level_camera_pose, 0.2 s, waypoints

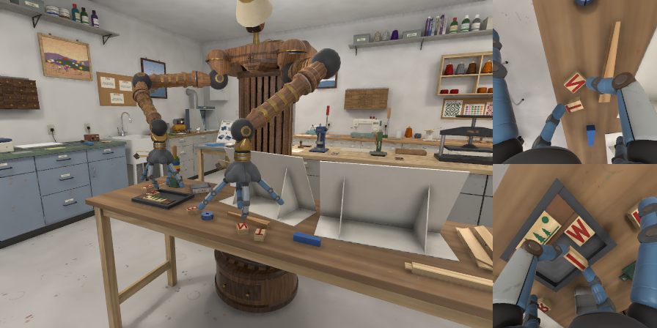R -429 361 1248, -1 100 -1, 46 1 89, 47, tips 0 -32 179, 135 0 166, 0 34 179, -136 0 166. L -14 347 871, -1 100 0, -19 0 98, 63, tips 0 41 179, 146 0 157, 0 -41 179, -146 0 157. Base. Camera 1236, 0 20 98, 100 0 0
R393590562499600499546501589047t500500500i500500500m500500500r500500500 L496587468499600500481500598063t500500500i500500500m500500500r500500500 B500500500

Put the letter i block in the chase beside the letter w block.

R392596562499600500546501589032t500503499m500496498r499500499 Lr499500499
